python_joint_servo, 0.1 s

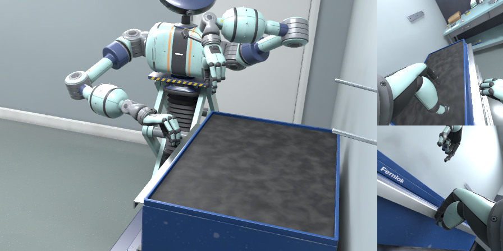R joints 68 23 -81 94 -138 10 -152, 575 150 120, 30 64 -71, 30 64 71, 0, tips 14 39 124, 22 49 124, 4 49 125, -12 51 122. L joints 131 48 -104 119 80 -99 97, 502 233 309, 6 5 -100, -84 -53 -8, 37, tips 15 -11 124, 15 -83 125, 6 -44 74, -10 -40 66. Torso joints 322. Camera 1979 574 779, -89 -25 -38, -29 96 6
right.servo_j([1.192, 0.393, -1.422, 1.637, -2.415, 0.175, -2.652])
right.gripper.move(0.000)
right.move_thumb(0.014, 0.039, 0.124)
right.move_index(0.022, 0.049, 0.124)
right.move_middle(0.004, 0.049, 0.125)
right.move_ring(-0.012, 0.051, 0.122)
left.servo_j([2.287, 0.834, -1.821, 2.079, 1.391, -1.722, 1.684])
left.gripper.move(0.037)
left.move_thumb(0.015, -0.011, 0.124)
left.move_index(0.015, -0.083, 0.125)
left.move_middle(0.006, -0.044, 0.074)
left.move_ring(-0.010, -0.040, 0.066)
torso.move(0.322)

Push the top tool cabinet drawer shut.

right.servo_j([1.189, 0.377, -1.418, 1.627, -2.417, 0.183, -2.652])
right.move_thumb(0.014, 0.043, 0.123)
right.move_index(0.021, 0.050, 0.125)
right.move_middle(0.004, 0.050, 0.124)
right.move_ring(-0.012, 0.052, 0.122)
left.servo_j([2.287, 0.833, -1.821, 2.079, 1.391, -1.722, 1.685])
left.move_index(0.015, -0.082, 0.125)
left.move_middle(0.006, -0.044, 0.073)
